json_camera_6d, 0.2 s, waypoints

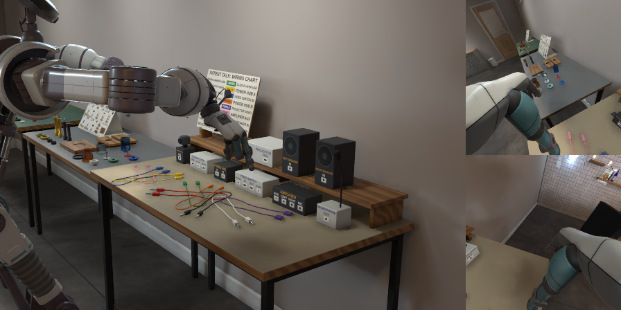R 21 18 1840, 22 90 38, 52 22 -83, 83, tips 21 -14 152, 22 125 154, 9 54 93. L -514 -204 2683, 21 90 37, 52 22 -83, 83, tips 21 14 152, 22 -125 154, 8 -55 93. Base. Camera 1571, 0 -97 -26
{"right": {"position": [0.021, 0.018, 1.840], "rotation": [0.828, -0.376, 0.417, 0.516, 0.219, -0.828], "gripper": 0.083, "thumb": [0.021, -0.014, 0.152], "index": [0.022, 0.125, 0.154], "middle": [0.009, 0.054, 0.093]}, "left": {"position": [-0.514, -0.204, 2.683], "rotation": [0.830, -0.367, 0.420, 0.516, 0.221, -0.828], "gripper": 0.083, "thumb": [0.021, 0.014, 0.152], "index": [0.022, -0.125, 0.154], "middle": [0.008, -0.055, 0.093]}, "base": [0.000, 0.000, 0.000]}

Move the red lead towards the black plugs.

{"right": {"position": [0.022, 0.020, 1.840], "rotation": [0.828, -0.375, 0.417, 0.516, 0.220, -0.828], "gripper": 0.083, "thumb": [0.021, -0.014, 0.152], "index": [0.022, 0.130, 0.153], "middle": [0.008, 0.055, 0.093]}, "left": {"position": [-0.513, -0.204, 2.683], "rotation": [0.830, -0.366, 0.420, 0.516, 0.221, -0.827], "gripper": 0.083, "thumb": [0.021, 0.014, 0.152], "index": [0.022, -0.130, 0.153], "middle": [0.008, -0.055, 0.093]}, "base": [0.010, -0.034, 0.011]}
